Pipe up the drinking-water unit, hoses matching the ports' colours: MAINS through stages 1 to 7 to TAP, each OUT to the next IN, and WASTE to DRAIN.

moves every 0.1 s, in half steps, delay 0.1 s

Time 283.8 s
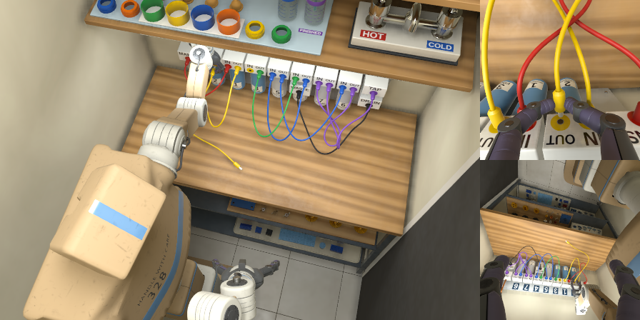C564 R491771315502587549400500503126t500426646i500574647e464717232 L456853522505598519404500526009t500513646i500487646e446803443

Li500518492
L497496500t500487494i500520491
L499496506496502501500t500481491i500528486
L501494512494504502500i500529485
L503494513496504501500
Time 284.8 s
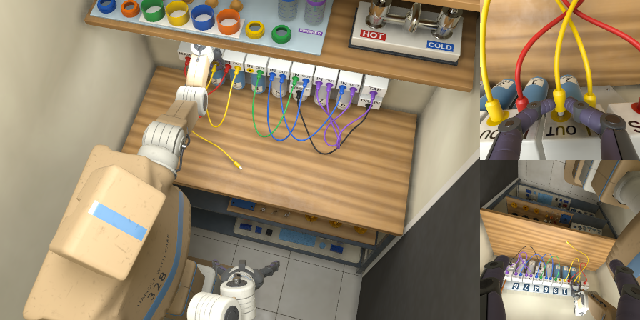C564 R491771314502587549400500503126t500426646i500574647e464717232 L458853526505599515404500529009t500513646i500487646e447795450

L503498520t500469481i500542469
L503496523t500467478i500546464
L505496526t500464475i500549459
L505496529t500463473i500551456
L504496522
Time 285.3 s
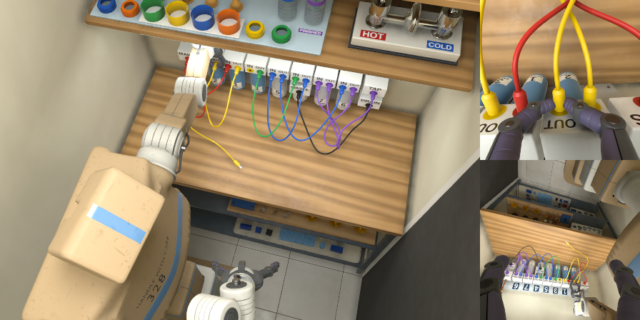C564 R491771314502587549400500503126t500426646i500574647e464717232 L458853528505599514404500529007t500511644i500487646e448788454

Lt500464474
L501498512
L500498503
L498498497
L497498492
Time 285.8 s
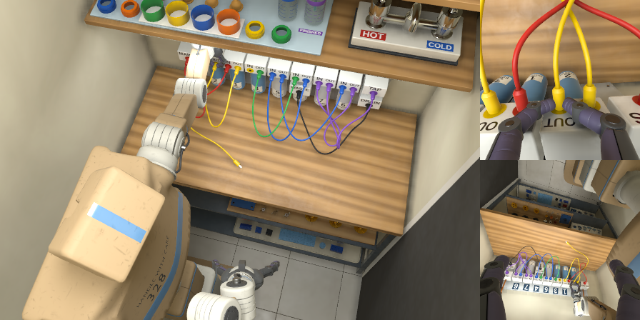C564 R491771315502587548400500503126t500426646i500574647e464717232 L458852528505599515404500529006t500511644i500488646e448792452

L497498492
hold
hold
hold
Lt500470481i500544468
